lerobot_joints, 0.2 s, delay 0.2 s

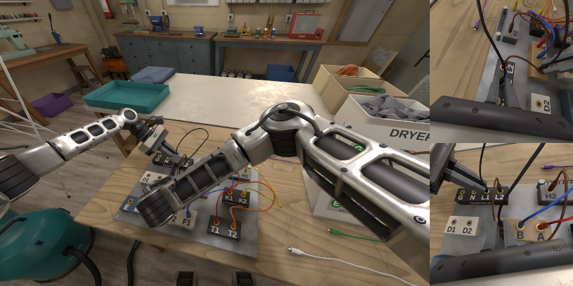R joints 82 -14 -116 98 39 -88 122, 374 120 857, 68 4 -73, 5 -100 -1, 10. L joints 60 41 -70 70 112 -75 -85, 490 161 858, -14 -66 -74, -98 21 0, 11. Torso joints 420. Base. Head 0 45. Camera 119 0 1295, 71 0 -71, 0 -100 0
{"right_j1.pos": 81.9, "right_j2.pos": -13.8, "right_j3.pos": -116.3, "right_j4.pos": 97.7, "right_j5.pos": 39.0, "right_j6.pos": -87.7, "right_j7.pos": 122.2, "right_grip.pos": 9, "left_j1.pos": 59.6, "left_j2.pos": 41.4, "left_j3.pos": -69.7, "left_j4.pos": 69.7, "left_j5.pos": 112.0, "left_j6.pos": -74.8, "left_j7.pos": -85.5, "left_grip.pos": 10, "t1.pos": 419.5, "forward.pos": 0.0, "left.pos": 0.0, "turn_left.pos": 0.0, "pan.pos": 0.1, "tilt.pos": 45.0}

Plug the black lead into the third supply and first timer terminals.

{"right_j1.pos": 79.2, "right_j2.pos": -13.2, "right_j3.pos": -116.1, "right_j4.pos": 96.2, "right_j5.pos": 37.3, "right_j6.pos": -87.1, "right_j7.pos": 120.7, "right_grip.pos": 0, "left_j1.pos": 58.8, "left_j2.pos": 40.5, "left_j3.pos": -70.2, "left_j4.pos": 68.1, "left_j5.pos": 111.5, "left_j6.pos": -74.2, "left_j7.pos": -86.5, "left_grip.pos": 0, "t1.pos": 418.6, "forward.pos": 0.1, "left.pos": 0.0, "turn_left.pos": 0.0, "pan.pos": 0.1, "tilt.pos": 44.9}
